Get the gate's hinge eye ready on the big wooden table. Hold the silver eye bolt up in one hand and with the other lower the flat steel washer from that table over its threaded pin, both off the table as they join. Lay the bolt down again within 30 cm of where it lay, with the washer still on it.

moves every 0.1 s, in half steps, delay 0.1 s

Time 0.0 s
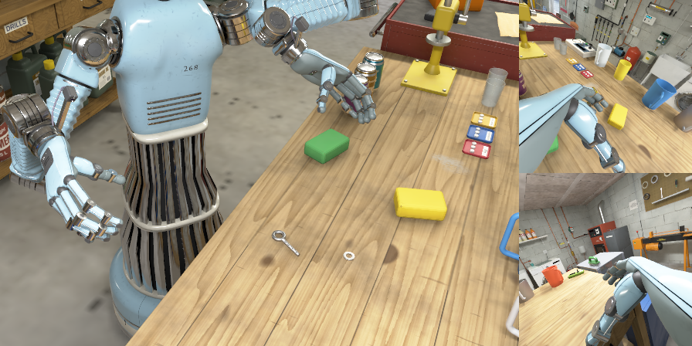C538 R445657426583555510515496401108t516523626i525655627m507655627r489656622l472656603e379696496 L556650500513556418412468464108t516477626i525345627m507345627r489344622l472344603e567613573

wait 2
Lr500512503l500503502
Lr499548501l502530515
Li501500500r500579478l507571508
Lr501576450l509588473
Lr501545452l505563447
Lr501514471l502525455
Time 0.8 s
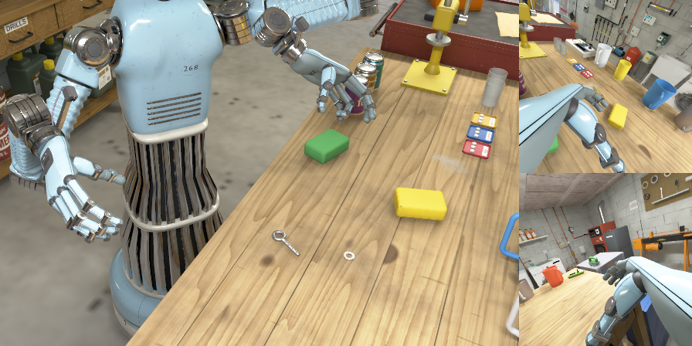C538 R445657426583555510515495401108t516523626i525655627m507655627r489656622l472656603e379696496 L556650500513556418412468464108t516477626i526345627m507345627r489422603l478415611e567613573

Ll500501480
Lr501501497l502500496
Ll502500497
Rr500492502l500499501
Rr499464503l502478513 Lr500500499l501499497
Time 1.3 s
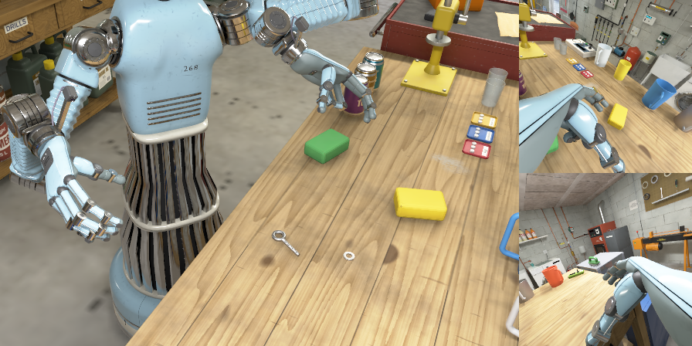C538 R445657426583555510515495401108t516523626i525655627m507655627r489656622l472656603e379696496 L556650500513556418412468464108t516477626i526345627m507345627r490437572l479440566e567613573

Ri501500500r500427484l506436512 Ll501500498
Rr501421460l509411482 Ll501500498
Rr501446449l505432451 Ll501500499
Rl502469450
Rr501496489l501494475
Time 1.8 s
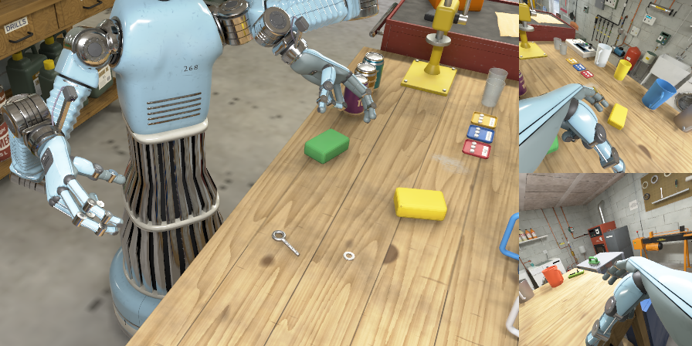C538 R445657426583555510515495401108t516522627i526655627m507655627r489565580l479562581e379696496 L556650500513556418412468464108t516477626i526345627m507345627r490437571l479440563e567613573

Rt500500499r501499497l501499491
R500496500r501500497l501500496 L500498500
R499486503r500499497e489484502 L499488503e502502499
R499472503t500499500r500500498l501500498e481466507 L499472503e502494499
R499458503e481452507 L499458503e498478501
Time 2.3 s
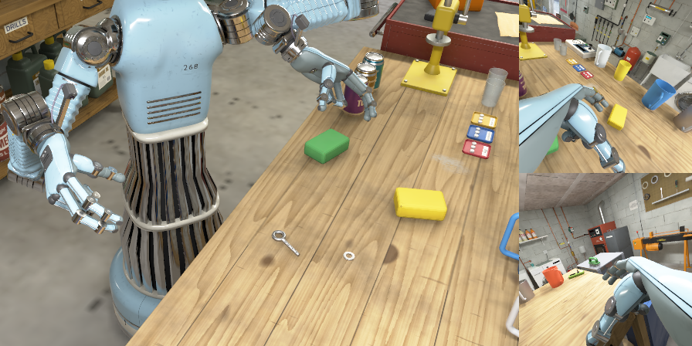C538 R445655426583555510515495401108t516524626i526655627m507655627r490563572l479561564e378695496 L556648500513556418412468464108t516477626i526345627m507345627r490437571l479440563e567614573

R498450501500500500500e483444503 L499450503e496466505
R498446501e484442500 L498446501e496460505
R498454501e489448504 L500452500e495462503
R500460500e491454508 L500458500e496464505
R500460500e492454507 L500460500e498464504
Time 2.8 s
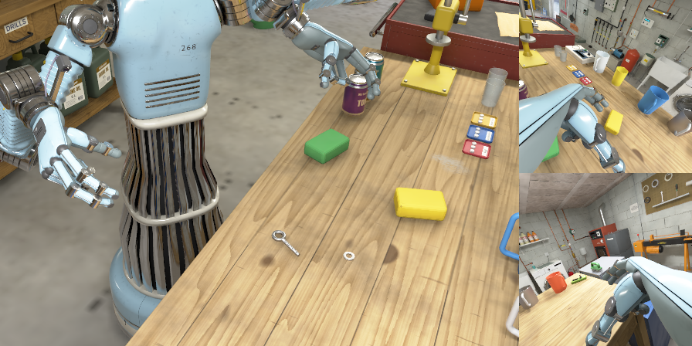C538 R445641426583555510515495401108t516523626i526655627m507655627r491563572l479561563e374680497 L556634500513556418412468464108t516477626i526345627m507345627r490437571l479440563e566605574

R500460500e492454507 L500462500e498464504
R500460500e490452506 L500460500e498464504
R500462500e490452506 L500462500e497466502
R500470500e490458511 L500470500e498468501
R502486499e490472511 L500484500e498478501
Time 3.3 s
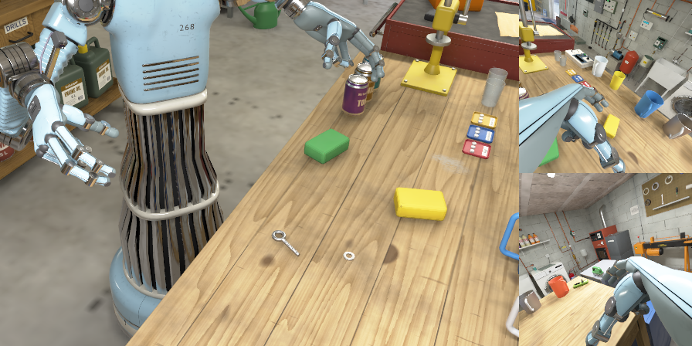C538 R445630426583555510515495401108t516523626i526655627m507655627r491563572l479561563e371666498 L556624500513556418412468464108t516477626i526345627m507345627r490437571l479440563e565595575

Re494488506 L500496500
hold
R500498500
hold
hold
R506502503497496502500t500507501i500488500m500488500 L501504495502504499500t500492501i500512500m500512500
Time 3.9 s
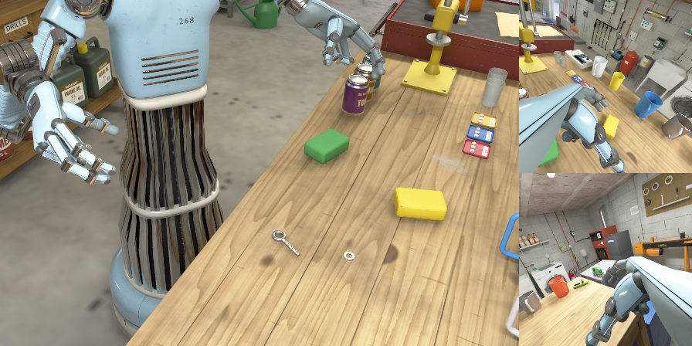C538 R445629426583555510515495401108t516523626i526655627m507655627r491563572l479561563e370663500 L556623500513556418412468464108t516477626i526345627m507345627r490437571l479440563e565592575

R515508505495490503500t500510502 L502510487504510495500t500490502e501494506
R524516509491484505500t500511500i500488500m500488500 L501518483507516491500t500489500i500512500m500512500e499490505
R532520511488478507500t500511500i500488500m500488500 L501522478510522489500t500489500i500512500m500512500
R539522514485474506500t500511500i500488500m500488500 L503526473512526488500t500489500i500512500m500512500
R544524516483470507500i500488500m500488500 L502530468513530487500i500512500m500512500
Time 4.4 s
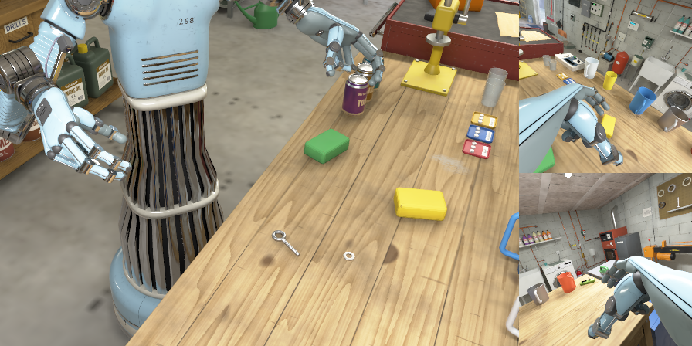C538 R450633428579559516527490404088t516535627i526640627m506640627r491563572l479561563e370663500 L556627496507560420407475474088t516465627i526360627m506360627r490437571l479440563e565591576

R546526515482470508500i500488500m500488500 L501532467513530487500i500512500m500512500
R544526516482470508500t500505498i500488500m500488500 L503532466513530487500t500495498i500512500m500512500
R545526517483470510500t500506500i500495500m500495500 L503532466513530487500t500495500i500505500m500505500
R547526516483470510500t500511500i500495500m500495500 L502532468513530487500t500489500i500505500m500505500
R547526516483470507500t500512500 L501532467513532487500t500488500
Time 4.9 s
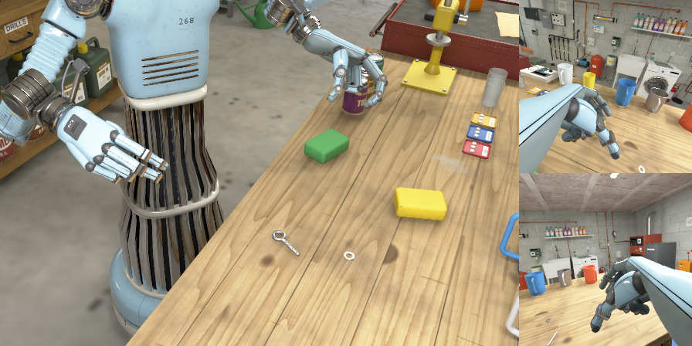C538 R462641433568569526554478419061t516544628i526622627m506622627r491563572l479561563e373664498 L556636487493570429401488499061t516456628i526378627m506378627r490437571l479440563e566595577

R545526517483470507500t500512499 L503532466513530487500t500489500
R545526517483470510500t500501500i500498500m500497500l501500499 L502532464511530487500t500499500i500502500m500503500l501500499
R545526517483470510500t500505500i499495499m500495499r500500497l501500497 L500532465511530487500t500495500i499505499m500505499r500500497l501500497
R545526517482470508500t500502500i500501500m501500500r499500500l501500500 L501532467513530487500t500499500i500501500m500501500r500501500l501500499
R545526517482470508500i500502500m500502500r500500501 L500532465513530487500t500493500i500503500m500502500r500500498l501499498
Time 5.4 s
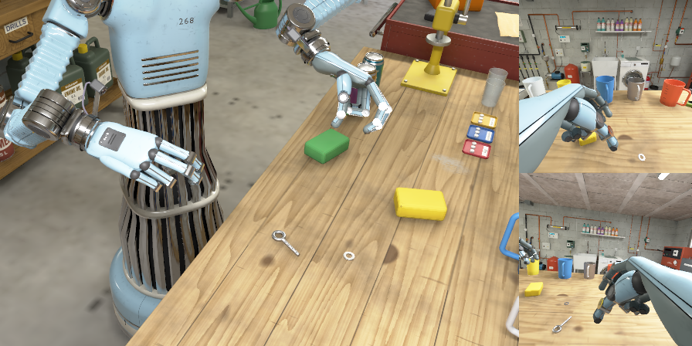C538 R475649438552579532577472443045t516556628i526618627m506618627r491563571l479561562e380662493 L556646478483580442404499527046t516445628i526382627m506383627r490437571l479440563e566598577

R546526519483470510500 L499530463513532487500t500498500i500497501m500497501r500500502l501500501
R546526519485470509500m500501500 L500532465513532487500
R545526517483472507500 L500532465511530487500i500497500
R546526519482472508500 L500532465511530487500
R546528519483470510500 L499530463513530487500
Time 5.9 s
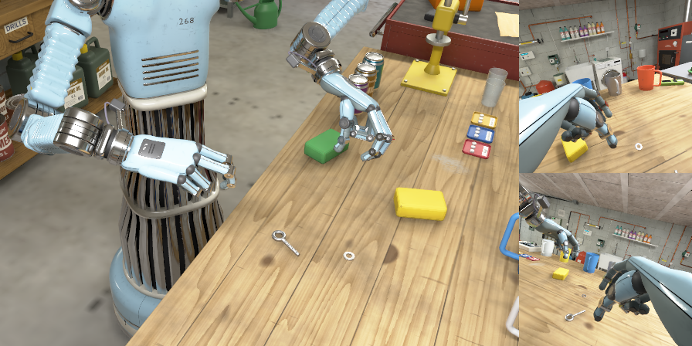C538 R487657443537588531592472472044t516559628i526619627m507619627r491563572l479561563e391659487 L556655469479589459416505554043t516441628i525381628m506381628r491437571l480440563e566601574

R545528517483470510500 L499532463513530487500
R545528517482470508500 L499532463512530486500
R546528519482470508500 L497532464512530486500
R547530521483472510500 L496530463513530487500
R547530521483472510500 L499532463513530487500
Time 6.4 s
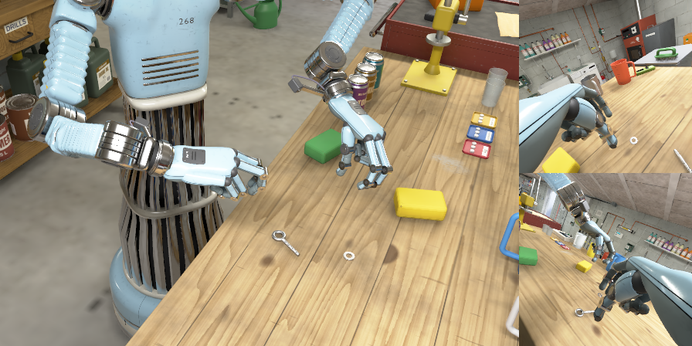C538 R499665448520595523597478505044t516559628i526619627m507619627r491563572l479561563e404654482 L556665459482596478436506577043t516441628i525381627m506381628r491437571l480440563e565603568

R544530520482470508500 L499532463512530488500
R544532520482470508500 L497532464512530488500
R545532522482470508500 L495532464512530486500
R544532520485472509500 L496532465512528486500
R541528518485474509500 L498528469511526487500
